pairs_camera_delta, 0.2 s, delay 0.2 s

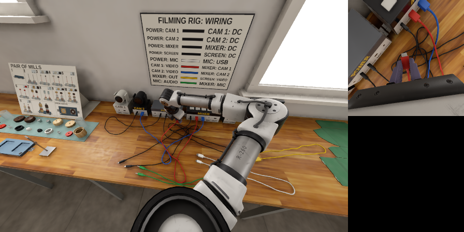R 28 26 722, 26 50 83, 73 47 -50, 19. Base. Camera 1460, 0 -71 -70

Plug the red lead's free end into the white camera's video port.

position x=-103 y=-12 z=+12 rotation rx=+0.4 ry=-6.8 rz=-6.6 grip=-19 | base forward=+0 left=+0 turn_left=+0.0
